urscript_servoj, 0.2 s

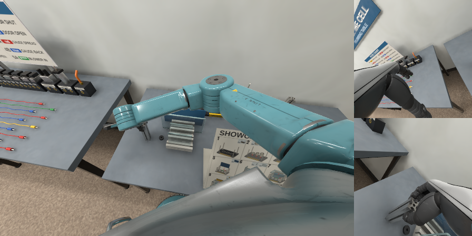R joints 80 4 -98 88 39 -93 109, 493 18 912, 0 0 -100, 94 -35 0, 29, tips 15 24 124, 24 68 125, 6 69 125. L joints 67 70 -18 118 77 -105 34, 423 377 1213, 0 0 -100, -100 0 0, 96, tips 15 12 123, 21 -106 124, 4 -106 125. Torso joints 342. Base. Head -20 52. Camera 127 -26 1390, 58 -21 -79, -34 -94 0
servoj([1.4025, 0.0612, -1.7063, 1.5393, 0.6893, -1.6298, 1.9083]) # right
rq_move(177) # right
set_thumb([0.015, 0.024, 0.124]) # right
set_index([0.024, 0.068, 0.125]) # right
set_middle([0.006, 0.069, 0.125]) # right
servoj([1.1726, 1.2258, -0.3227, 2.0659, 1.3510, -1.8266, 0.5957]) # left
rq_move(0) # left
set_thumb([0.015, 0.012, 0.123]) # left
set_index([0.021, -0.106, 0.124]) # left
set_middle([0.004, -0.106, 0.125]) # left
set_torso([0.342])
set_base([0.000, 0.000, 0.0000])
set_head([-0.3467, 0.9064])

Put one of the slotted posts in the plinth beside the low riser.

rq_move(223) # right
set_thumb([0.015, 0.027, 0.124]) # right
set_index([0.024, 0.066, 0.125]) # right
set_middle([0.006, 0.064, 0.125]) # right
